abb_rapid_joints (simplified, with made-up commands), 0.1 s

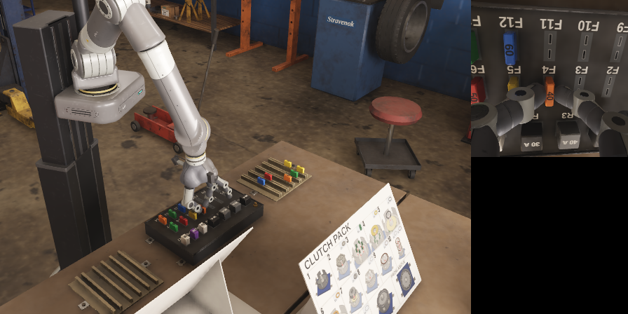R joints 45 46 22 121 -37 22 -68, 473 -163 69, 5 9 -99, 44 89 10, 6, tips 0 -15 175, 30 95 176, 0 14 177, -30 95 176. Torso joints 908. Base. Camera 878 -1318 983, -21 83 -52, 97 26 2
MoveAbsJ [45.1,45.7,22.2,120.6,-37.4,21.6,-67.5], v10, fine, tool0;
g_MoveTo 6.5;
Set_thumb [0.0,-15.4,174.7];
Set_index [30.3,94.6,176.4];
Set_middle [0.0,14.3,177.4];
Set_ring [-30.3,94.8,175.7];
Set_torso [908.4];
Set_base [0.0,0.0,0.0];

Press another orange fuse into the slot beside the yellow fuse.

MoveAbsJ [45.3,45.3,22.5,120.8,-37.3,21.8,-67.6], v20, fine, tool0;
g_MoveTo 6.1;
Set_thumb [0.0,-15.0,174.4];
Set_index [30.3,96.6,175.4];
Set_middle [0.0,13.8,177.2];
Set_ring [-30.3,96.8,174.7];
